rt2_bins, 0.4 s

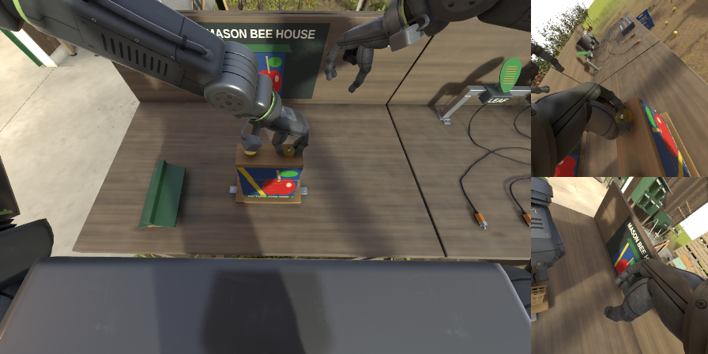R 481 -152 311, 0 0 -100, 77 64 0, 40, tips 13 13 104, 20 66 105, 5 66 105, -8 34 56, -18 33 50. L 377 -48 214, 0 1 -100, -26 97 1, 18, tips 16 -24 104, 19 -56 105, 3 -52 105, -8 -35 48, -18 -35 43. Base. Camera 120 -1 565, 47 1 -88, 1 -100 0

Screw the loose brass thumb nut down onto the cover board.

0 128 128 128 128 128 128 127 128 128 128 128 128 128 128 128 128 128 128 128 128 128 128 128 128 128 127 128 63 246 127 128 128 128 128 128 128 128 128 128 127 127 128 128 128 128 128 128
